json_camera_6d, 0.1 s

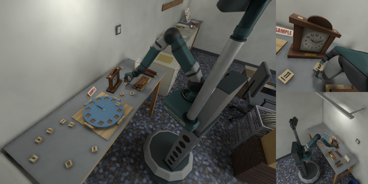R -109 -83 1220, -30 79 53, -59 -59 55, 15, tips 15 25 124, 15 65 125, 7 44 67. Base. Camera 847, 9 -73 -68
{"arm": {"position": [-0.109, -0.083, 1.220], "rotation": [-0.748, 0.147, -0.647, -0.591, -0.590, 0.550], "gripper": 0.015, "thumb": [0.015, 0.025, 0.124], "index": [0.015, 0.065, 0.125], "middle": [0.007, 0.044, 0.067]}, "base": [0.000, 0.000, 0.000]}

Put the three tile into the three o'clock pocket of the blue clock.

{"arm": {"position": [-0.110, -0.067, 1.190], "rotation": [-0.715, 0.183, -0.674, -0.637, -0.566, 0.523], "gripper": 0.000, "thumb": [0.016, 0.034, 0.122], "index": [0.016, 0.056, 0.123], "middle": [0.007, 0.044, 0.065]}, "base": [0.000, 0.000, 0.000]}
